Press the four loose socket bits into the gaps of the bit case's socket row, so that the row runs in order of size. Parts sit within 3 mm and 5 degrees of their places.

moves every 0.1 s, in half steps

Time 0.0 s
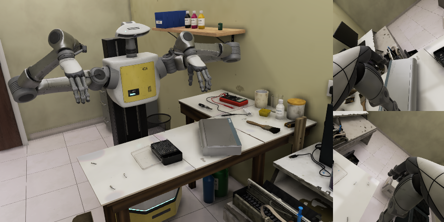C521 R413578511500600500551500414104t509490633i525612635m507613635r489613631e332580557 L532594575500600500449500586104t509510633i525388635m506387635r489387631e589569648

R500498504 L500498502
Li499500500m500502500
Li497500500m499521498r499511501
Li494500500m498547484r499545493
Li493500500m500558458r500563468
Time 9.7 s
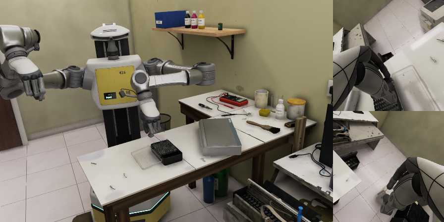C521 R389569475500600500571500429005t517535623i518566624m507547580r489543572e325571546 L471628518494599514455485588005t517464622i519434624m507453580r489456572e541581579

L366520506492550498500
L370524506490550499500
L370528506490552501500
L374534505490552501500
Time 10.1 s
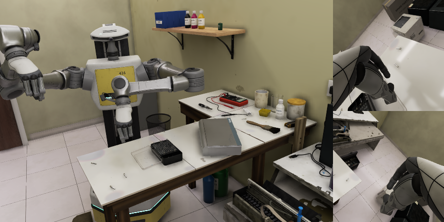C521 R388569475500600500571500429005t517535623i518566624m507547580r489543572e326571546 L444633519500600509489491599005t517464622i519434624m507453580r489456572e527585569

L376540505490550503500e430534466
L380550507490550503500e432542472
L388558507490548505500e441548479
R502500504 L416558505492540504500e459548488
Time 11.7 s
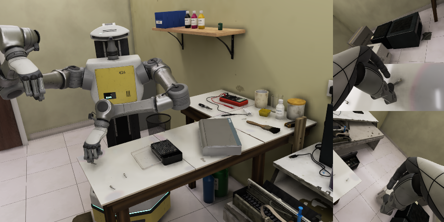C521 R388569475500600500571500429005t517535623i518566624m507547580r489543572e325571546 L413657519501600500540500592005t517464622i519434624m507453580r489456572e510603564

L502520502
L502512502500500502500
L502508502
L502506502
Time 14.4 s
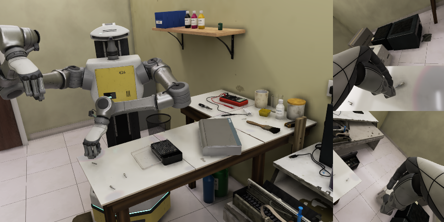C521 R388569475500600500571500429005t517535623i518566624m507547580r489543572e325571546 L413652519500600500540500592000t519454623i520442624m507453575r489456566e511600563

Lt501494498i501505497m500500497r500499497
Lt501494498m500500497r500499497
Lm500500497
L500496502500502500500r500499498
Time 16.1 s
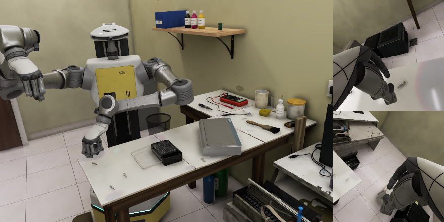C521 R388569475500600500571500429005t517535623i518566624m507547580r489543572e325571546 L413651519500600500558500581006t517465622i519433624m507453579r489456571e514597564

L500540506500480500500
L502536506500488500500
L502528504
L502522502
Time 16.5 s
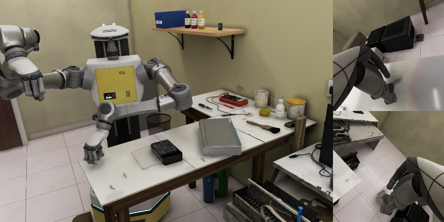C521 R388569475500600500571500429005t517535623i518566624m507547580r489543572e325571546 L413659520500600500549500587006t517465622i519433624m507453581r489456571e512603564

L500516502
L500508502
L500504502
hold
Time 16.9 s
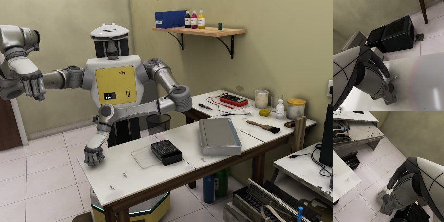C521 R388569475500600500571500429005t517535623i518566624m507547580r489543572e325571546 L413661519500600500549500587005t517465622i519434623m507453581r489456571e512605565

hold
Lt500498500i499501500
Lt501495500i500504500
hold
Lt501495500
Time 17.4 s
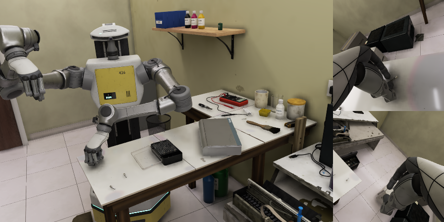C521 R388569475500600500571500429005t517535623i518566624m507547580r489543572e325571546 L413661519500600500549500587000t518461622i519437623m507453581r489456571e512605565

Lt501495500i500503501
Lt501495500i501504501
Lt501495500
Li500504500
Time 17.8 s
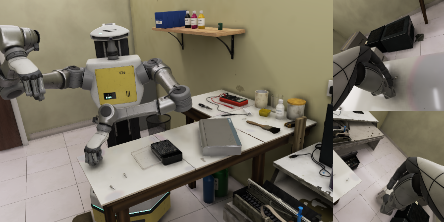C521 R388569475500600500571500429005t517535623i518566624m507547580r489543572e325571546 L413661519500600500549500587000t519455623i520441624m507453581r489456571e512605565

Lt500499500i499500500
Lt500497499i500503499m500500498r500500499
Lt501495497i501504498m500500496r500500497
hold
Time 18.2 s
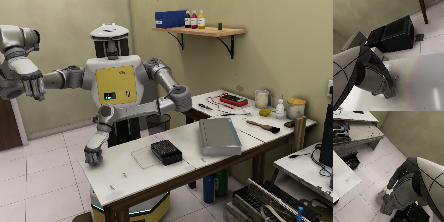C521 R388569475500600500571500429005t517535623i518566624m507547580r489543572e325571546 L413661519500600500549500587000t519455622i519441623m507453578r489456569e512605565

Lm500500497r500500497
Lm500500497r500500497
L502500502m500500497r500500497
L502496502m500500497r500500497
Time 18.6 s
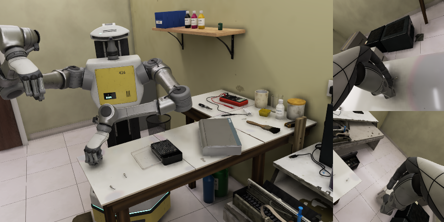C521 R388569475500600500571500429005t517535623i518566624m507547580r489543572e325571546 L413661519500600500549500587000t519455622i520441623m507453574r489456566e512605565

L502494502m500500497r500499497
L502490502
L502484502t500495499m500500497r500499498
L500478504
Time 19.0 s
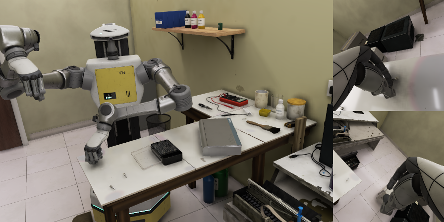C521 R388569475500600500571500429005t517535623i518566624m507547580r489543572e325571546 L413659519500600500549500587000t519455622i520441624m507452571r489455563e512604565

L500474504
L500472502
L502468502
L502466502
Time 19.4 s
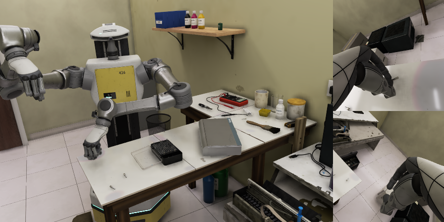C521 R388569475500600500571500429005t517535623i518566624m507547580r489543572e325571546 L413653520500600500549500587000t519455623i520441624m507453570r489455562e513600564

L502476502e500484498
Le498490498
hold
hold
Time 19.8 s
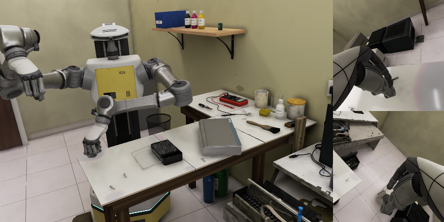C521 R388569475500600500571500429005t517535623i518566624m507547580r489543572e325571546 L413651520500600500549499587000t519455623i520441624m507453570r489455562e513598564

R527500514 L518490501506492506500
R554504525 L538480502513484513500
R584512537 L562470504519476521500
R603520546500502500500 L578468505524470527500
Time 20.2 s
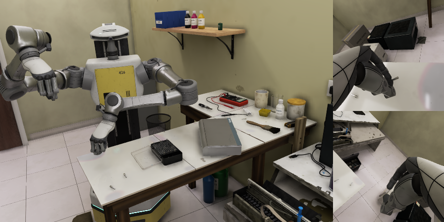C521 R400571480500600500571500429005t517535623i518566624m507547580r489543572e328572544 L422647520489599510538495592000t519455623i520441624m507453570r489455562e520598567

R611526550 L584466505524468531500e587500547
R611530550 L586468505522468531500
R609534550 L587470507522468531500
R607534548500502500500 L587472507520468533500
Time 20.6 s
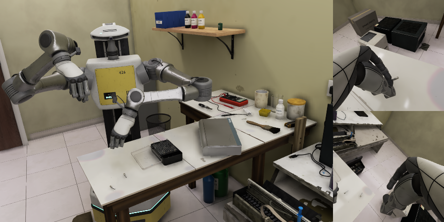C521 R423578490500600500570500428005t517535623i518566624m507547580r489543572e338576540 L438641521464591520518486597000t519455623i520441624m507453570r489455562e538599578

R607536548 L587474507518468535500
R607538548500502498500 L587474509514468535500
R605542548 L587476511512468535500
R603544548 L587476511512468537500e567508586
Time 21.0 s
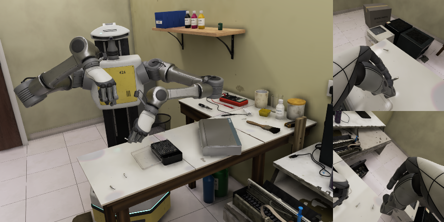C521 R445586500500600500569500427005t517535623i518566624m507547580r489543572e351579537 L455635523438576516499479598000t519455623i520441624m507453570r489455562e554602594

R601544546500502500500 L587478509510468537500e561506589
R601546546 L585478511506468538500e556510593
R599548546 L583482513504468538500t500495498i501505498m500499500r500499499e550512595
R599550546 L583482513502468538500
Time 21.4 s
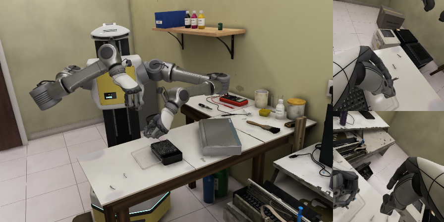C521 R466596509499600500568501427005t517535623i518566624m507547580r489543572e367583536 L473630524417556502484472595000t519454623i520441624m507452570r489455562e567603614

R595552547500502498500e576522504 L583482513498468538500
R593554547e577522508 L581484511496468538500
R591560545 L581486513494468538500
R585564543498502498500 L577490514494468536500
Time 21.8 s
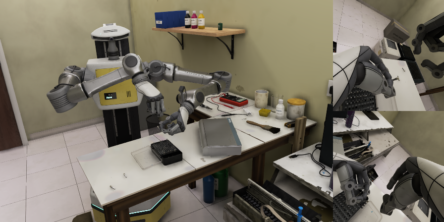C521 R486608518500600500567501426005t517535623i518566624m507547580r489543572e383588537 L490626526407531480470468590000t519454623i520441624m507452570r489454561e573606634

R566554534 L563492510494474528500
R542542526 L543496508493482520500
R517522511 L518498503497490512500
R504506504 L504500502
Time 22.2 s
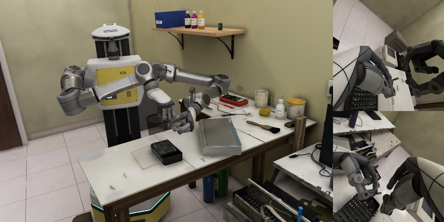C521 R495616522500600500567500426005t517535623i518566624m507547580r489543572e392593539 L498625526407518469464467587000t519454623i520441624m507452570r489454561e574613645

hold
hold
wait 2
R496496502 L494498500
L492498500
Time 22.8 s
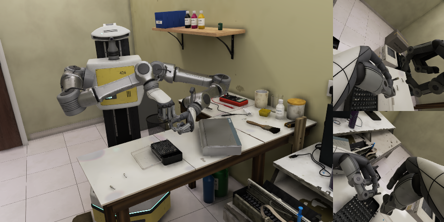C521 R495616522500600499567499426005t517535623i518566624m507547580r489543572e392593539 L498625526407518469464467587000t519454623i520441624m507452570r489454561e574613645

hold
R496498500
hold
hold
